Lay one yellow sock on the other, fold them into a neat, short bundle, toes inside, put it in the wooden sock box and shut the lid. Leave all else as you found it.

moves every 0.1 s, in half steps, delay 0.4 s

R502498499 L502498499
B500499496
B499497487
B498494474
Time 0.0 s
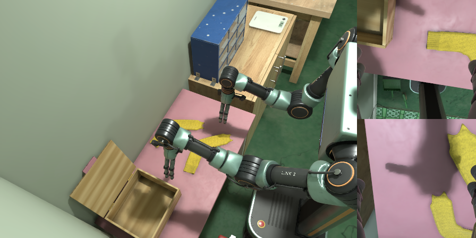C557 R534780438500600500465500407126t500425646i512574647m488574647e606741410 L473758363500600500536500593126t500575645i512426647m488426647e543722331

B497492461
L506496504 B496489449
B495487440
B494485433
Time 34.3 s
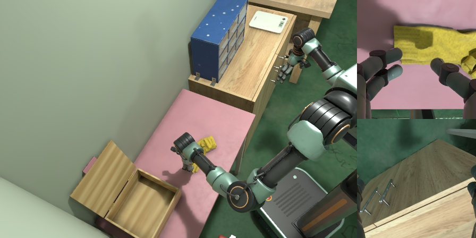C557 R622780487500600500416500446126t500425646i512574647m488574647e664741422 L487796375504599509538490592034t500526645i512475646m488475646e535719310

hold
hold
L501498502
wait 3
L503524496496500502500t500503500i500497500m500497500
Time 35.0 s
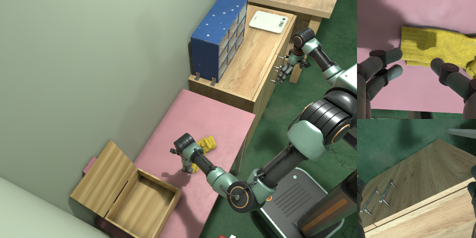C557 R622780487500600500416500446126t500425646i512574647m488574647e664741422 L487797374503600508536492593034t500526645i512475646m488475646e535719310

L500550496493500504500
L501554497t500503500m500497500
L502540499
L502522499
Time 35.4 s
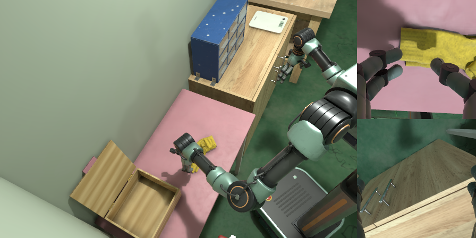C557 R622780487500600500416500446126t500425646i512574647m488574647e664741422 L487797374503600508536492593034t500526645i512475646m488475646e535719311

hold
L504498498498500501500
hold
hold
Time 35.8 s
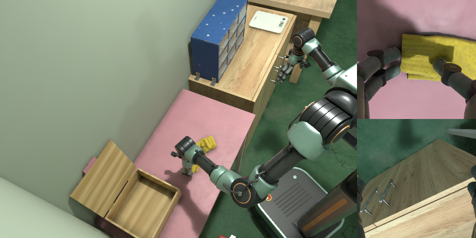C557 R622780487500600500416500446126t500425646i512574647m488574647e664741422 L486806374502600505536495593040t500529645i512472647m488472646e539725317

hold
hold
L503500501t500496500i500505500m500504500
L504502503
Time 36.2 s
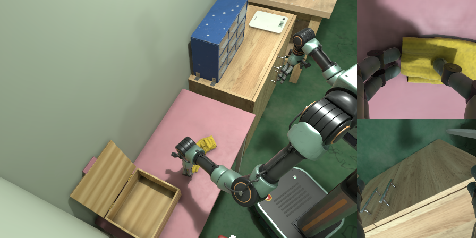C557 R622780487500600500416500446126t500425646i512574647m488574647e664741422 L486808374502600504536496593040t500529645i512472646m488472646e539726318

L504502504t500496500m500504500
L504502504t500496500i500504500m500504500
L504502504t500496500i500504500m500504500
L505502506t500496500i500504500m500504500
L505502506t500496500i500504500m500504500
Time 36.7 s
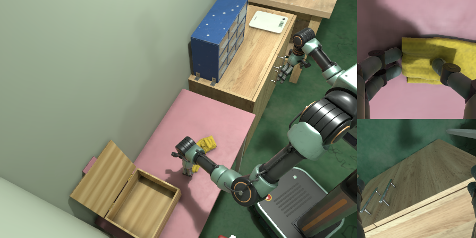C557 R623780487500600500416500446126t500425646i512574647m488574647e664741422 L486808374502600504536496593035t500527645i512475646m488474646e539726318

L504502504t500496500i500504500m500504500
L504502504i500504500m500504500
L504502504t500497501i500504500m500504500
L504502504t500497501i500504500m500504500
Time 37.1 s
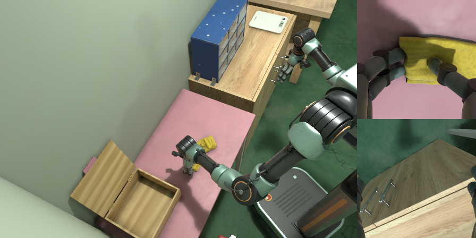C557 R623780487500600500416500446126t500425646i512574647m488574647e664741422 L487808375502600504536496593027t500523645i512479646m488478646e540727319

L504502504t500497501i500504500m500504500
L504502504t500497501i500504500m500504500
L504502504t500497501i500504500m500504500
L504502504t500497501i500505500m500504500
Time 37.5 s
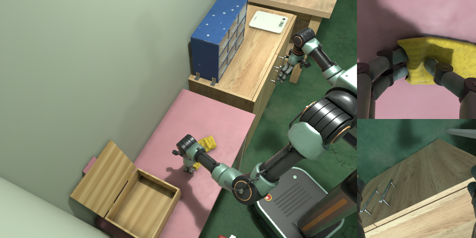C557 R623780487500600500416500446126t500425646i512574647m488574647e664741422 L487808377502600504536496593017t500518644i512483646m488483646e540728320

Lt500496500i500505500m500505500
L504502503t500496500i500505500m500505500
Lt500496500i500506500m500505500
Lt500501500i500506499m500506499
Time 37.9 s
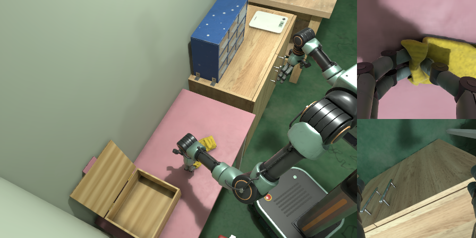C557 R623780487500600500416500446126t500425646i512574647m488574647e664741422 L488808378502600504536496593008t500513645i512487646m488487646e540728321

L502504499i500507499m500507499
Li500508499m500507499
Lm500507499
Li500507499m500507499
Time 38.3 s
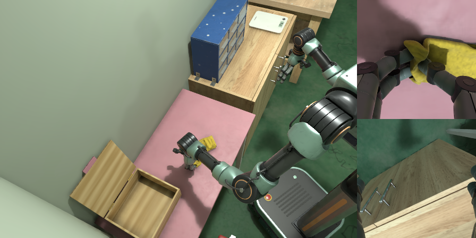C557 R623780487500600500416500446126t500425646i512574647m488574647e664741422 L488808379502600504536496593003t500510645i512490648m488490647e541728321

Lt500496499i500505497m500504498
L504502500t500491497i500508496m500507496
L509486505496502502500t500487495i500511494m500510495
L512466510493506504500i500511495
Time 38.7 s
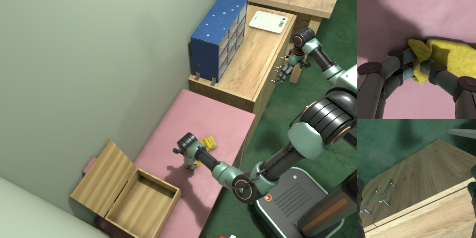C557 R623780487500600500416500446126t500425646i512574647m488574647e664741422 L488808378502600504536496593002t500513646i512494648m488494648e540728321

L520442522487514506500
L529428528485524510500
L538428537481538512500
L544436543478548515500
L548454552476556519500
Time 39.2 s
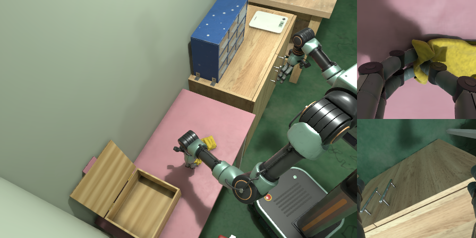C557 R622780487500600500416500446126t500425646i512574647m488574647e664741422 L489806379501600502537498593000t500512645i512495647m488495647e541728321

L553474554476558523500
L557496557479560526500
L558516554481558525500
L551538548485552523500
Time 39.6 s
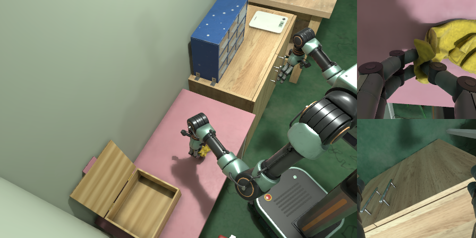C557 R623780487500600500416500446126t500425646i512574647m488574647e664741422 L496791387490599490560514579000t500512645i512495647m488495647e545732326

L546550544489544523500
L537548533492534520500
L525536523495524513500
L515522513499514507500
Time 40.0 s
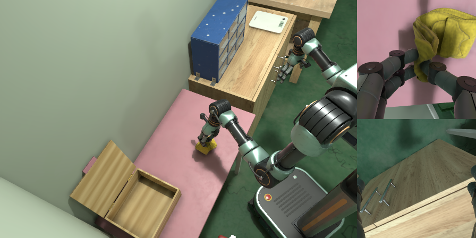C557 R622780487500600500416500446126t500425646i512574647m488574647e664741422 L505789397471594484580533549000t500511645i512495647m488495647e566743340

hold
hold
L501498497500500500500
hold
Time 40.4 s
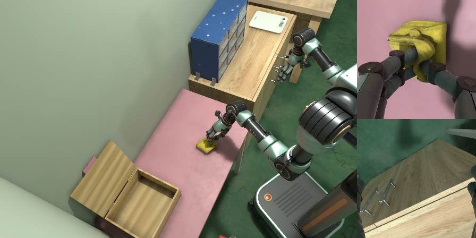C557 R623780487500600500416500446126t500425646i512574647m488574647e664741422 L514799406452587488585549520000t500511645i512495647m488495647e585745346

hold
hold
hold
L502496499t500494497i500505497m500504497
L502492499t500516503i500481503m500480503
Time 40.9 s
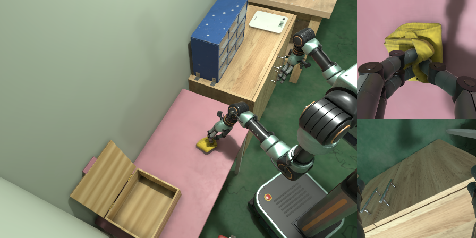C557 R623780487500600500416500446126t500425646i512574647m488574647e664741422 L514800407451587490585550518000t500511645i512495647m488495647e586745346

L504482500t500537503i500459502m500458502
L507470501502498499500t500543501i500454500m500454501
L507460501504488498500t500534499
L504456498507474496500t500521496i500477496m500477496
L495464498513458494500
L487474495516446492500
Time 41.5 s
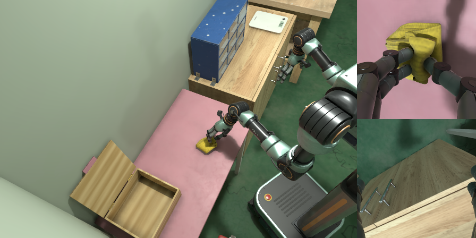C557 R623780487500600500416500446126t500425646i512574647m488574647e664741422 L515798407451587490585550518028t500525648i512480650m488480650e586745346

L484484495519434488500t500502500
L484490495522424487500t500500501i500498500m500499500
L486496494525418488500
L488502495525416488500t500499500
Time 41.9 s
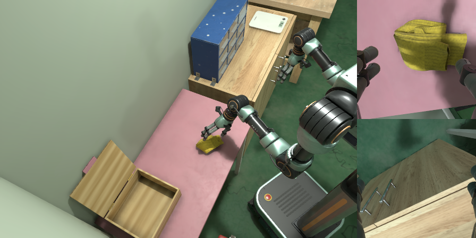C557 R623780487500600500416500446126t500425646i512574647m488574647e664741422 L515790407456589486581546536099t500560646i512444647m488443647e584745348

L490506494525416488500
L490506494526416485500
L490506494524418486500
L492506493523424488500
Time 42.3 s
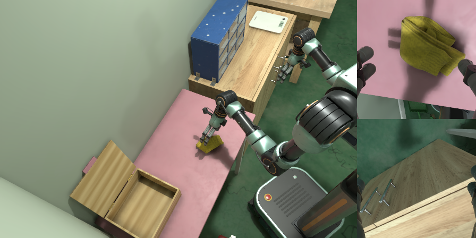C557 R622780487500600500416500446126t500425646i512574647m488574647e664741422 L512788406470594482559533574104t500562646i512440647m488440646e571744350

L496506496520436490500
L497504495516448492500
L499500498509472496500
L502498499504490498500
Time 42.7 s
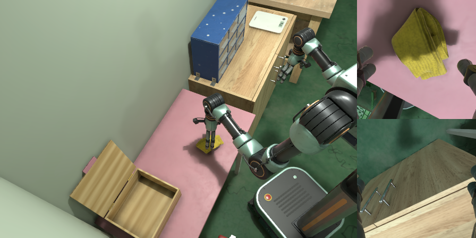C557 R623780487500600500416500446126t500425646i512574647m488574647e664741422 L510790405492599488499512599104t500561646i512440647m488440647e558740346

L502498499
hold
hold
hold
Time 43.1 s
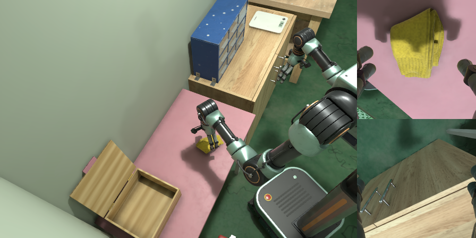C557 R623780487500600500416500446126t500425646i512574647m488574647e664741422 L509792405501600498463502593104t500561646i512440647m488440647e553738339

L501498497
hold
L501498497
hold
hold
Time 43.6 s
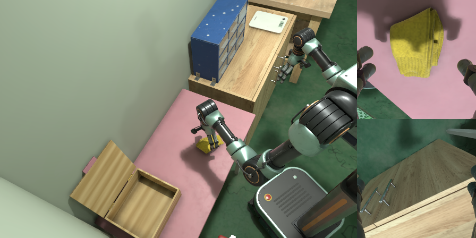C557 R623780487500600500416500446126t500425646i512574647m488574647e664741422 L509792405501600498463502593104t500561646i512440647m488440647e553738339

hold
L506520499499500498500
L508544498
L506558499
L504562498501500502500
L504550498504500503500
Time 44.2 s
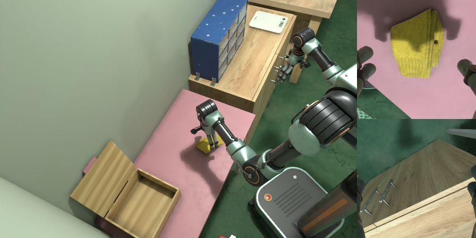C557 R623780487500600500416500446126t500425646i512574647m488574647e664741422 L509792404501600498463502593104t500561646i512440647m488440647e553738339

L504534498504500504500
L504516498
hold
hold
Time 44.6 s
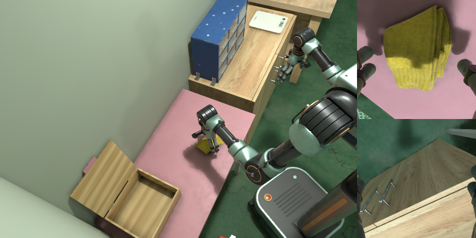C557 R623780487500600500416500446126t500425646i512574647m488574647e664741422 L510803404502600498463503593104t500561646i512440647m488440647e556740341

hold
hold
L500498500
L501496502
